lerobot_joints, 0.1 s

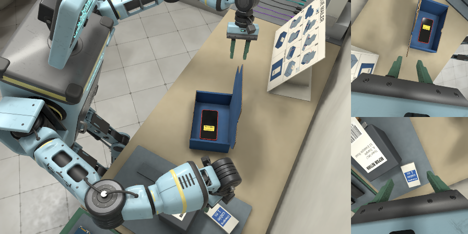R joints 117 36 -100 68 97 -86 -111, 610 -287 127, -1 0 -100, 61 79 0, 88. L joints 125 36 -96 60 118 -86 -63, 625 252 240, 2 -37 -93, -100 -5 0, 39. Torso joints 447. Base. Camera 551 -598 1072, -11 53 -84, 98 18 -2
{"right_j1.pos": 117.3, "right_j2.pos": 36.0, "right_j3.pos": -100.0, "right_j4.pos": 68.4, "right_j5.pos": 97.2, "right_j6.pos": -85.8, "right_j7.pos": -110.7, "right_grip.pos": 80, "left_j1.pos": 124.8, "left_j2.pos": 36.1, "left_j3.pos": -96.5, "left_j4.pos": 60.0, "left_j5.pos": 117.8, "left_j6.pos": -86.3, "left_j7.pos": -62.7, "left_grip.pos": 35, "t1.pos": 447.1, "forward.pos": 0.0, "left.pos": 0.0, "turn_left.pos": 0.0}

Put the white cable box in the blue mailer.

{"right_j1.pos": 115.7, "right_j2.pos": 32.0, "right_j3.pos": -98.9, "right_j4.pos": 55.4, "right_j5.pos": 96.7, "right_j6.pos": -86.4, "right_j7.pos": -125.1, "right_grip.pos": 80, "left_j1.pos": 124.8, "left_j2.pos": 36.2, "left_j3.pos": -96.5, "left_j4.pos": 60.1, "left_j5.pos": 117.8, "left_j6.pos": -86.3, "left_j7.pos": -62.7, "left_grip.pos": 35, "t1.pos": 447.0, "forward.pos": 0.0, "left.pos": 0.1, "turn_left.pos": 0.0}
